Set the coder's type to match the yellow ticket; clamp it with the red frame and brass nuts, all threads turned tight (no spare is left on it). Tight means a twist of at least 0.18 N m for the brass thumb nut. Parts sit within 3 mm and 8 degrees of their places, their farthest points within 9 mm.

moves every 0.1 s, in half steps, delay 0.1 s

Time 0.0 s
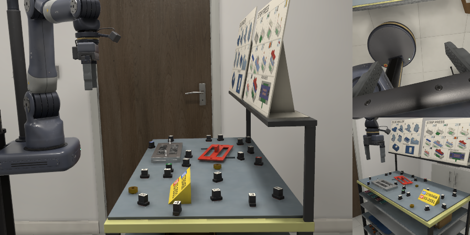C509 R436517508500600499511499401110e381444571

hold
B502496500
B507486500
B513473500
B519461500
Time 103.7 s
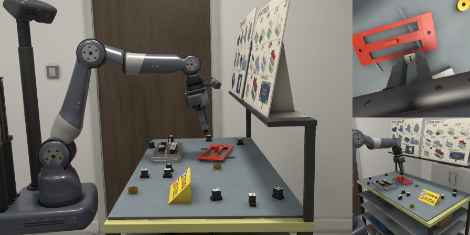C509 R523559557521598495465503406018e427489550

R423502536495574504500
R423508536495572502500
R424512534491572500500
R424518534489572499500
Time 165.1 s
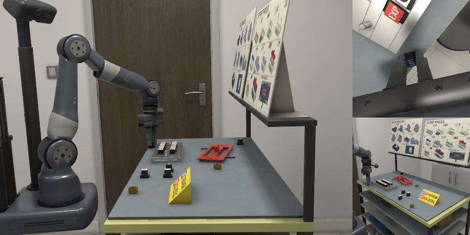C509 R472582602500600501432501426018e411485558

hold
R499494497500498500500
R502472496500490500500
R507450495500480500500
R515448490500460500500
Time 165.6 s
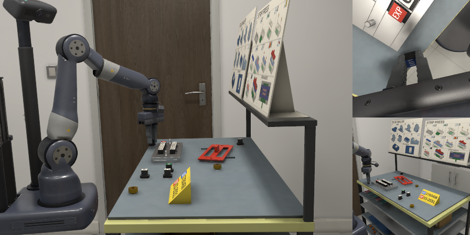C509 R473578601501600501436501423018e410485558

R521458486500444500500
R524470486500434500500
R526480487500428500500
R527488485500428500500
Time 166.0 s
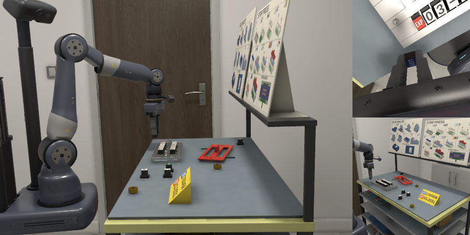C509 R477570599500600501475501403018e409484556

R527490485500428500500
R527492485498428499500
R527494485498428499500
R527496485501426498500
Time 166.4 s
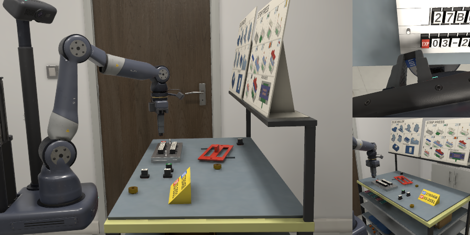C509 R482568596500600500521500402018e412485557

R527500485500426500500
R527500485500428500500
R527500485500428500500
R525500484500428500500
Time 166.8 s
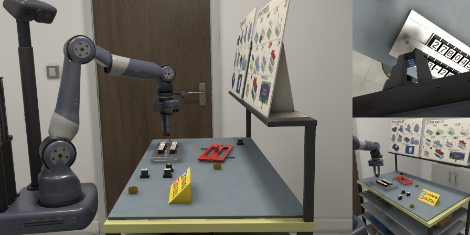C509 R489568593500600500574500433018e416486557

R525500484498428499500
R524504486500432500500
R520508488500440500500
R514514492501460498500
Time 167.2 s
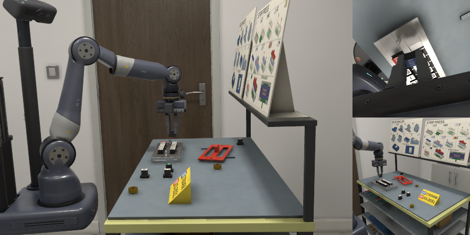C509 R495569590500600500598500478018e419487558

R507518495501476498500
R502514496
R499504497500496500500
hold
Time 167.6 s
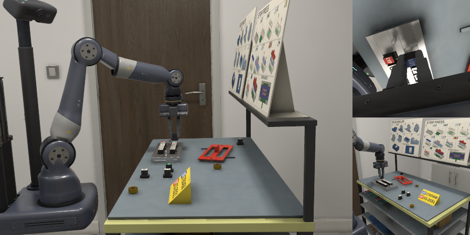C509 R496572589501600500600499494018e421488558

hold
R500516500
R500530500
R498528499
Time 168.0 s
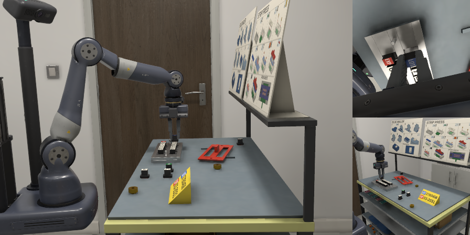C509 R496574589501600500600499494018e422488558

R498520499
R498514499500500500500
R499512497
hold
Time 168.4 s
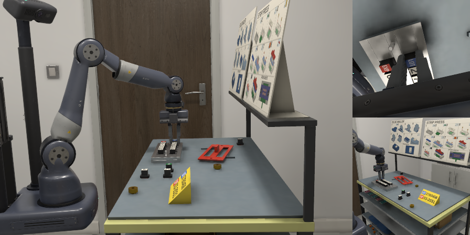C509 R496579589501600500600499494018e423489559

hold
hold
R498498499500500500510
R498498499500500500507
hold
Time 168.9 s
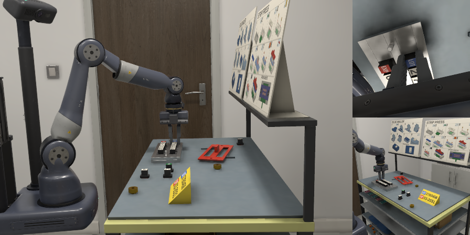C509 R496579589501600500600499494021e424489559

R500500500
R504490497
R507470495500502500500
R523458483500506500500
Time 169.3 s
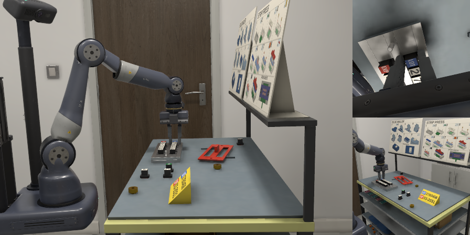C509 R497579589501600500600499494025e424489559

R550456468500510500500
R572464455500514500500
R583472448500518500500
R587484445500518500500
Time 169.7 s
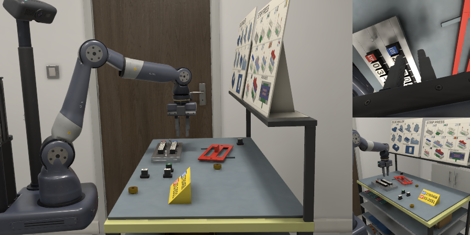C509 R506570583500600500599499487025e428490558

R589496446501518498500
R583508449501518498500
R576518453500516500500
R555524466500510500500
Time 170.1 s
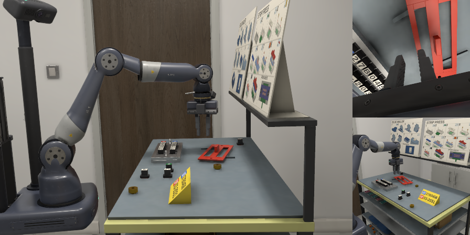C509 R526569572500600500596500474025e443498556

R533526482499506497500
R514518492
R502508496
R498502499500500500500
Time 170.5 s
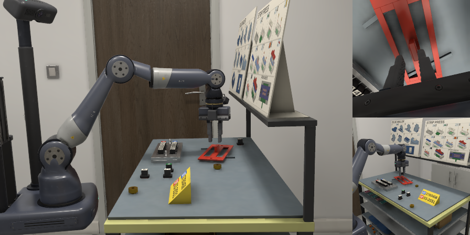C509 R534574567501600500595499468025e451504555

hold
hold
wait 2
R498496499
hold
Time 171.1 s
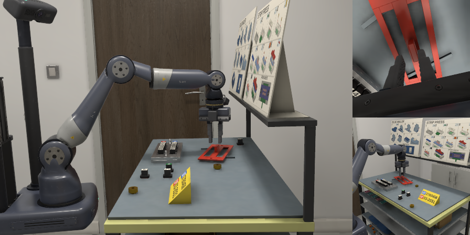C509 R534574567501600500595499468025e451504555

hold
hold
R500512500
R503524499
R504524497
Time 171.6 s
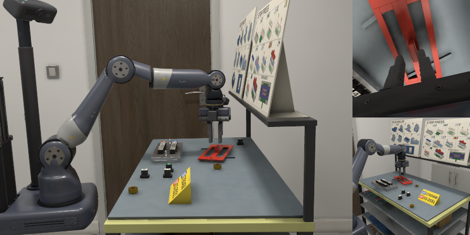C509 R534575567501600500595499468025e451504555

R504516497
R501508498
hold
hold
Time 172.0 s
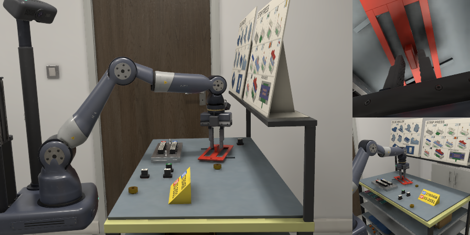C509 R535579567501600500595499468025e453505555

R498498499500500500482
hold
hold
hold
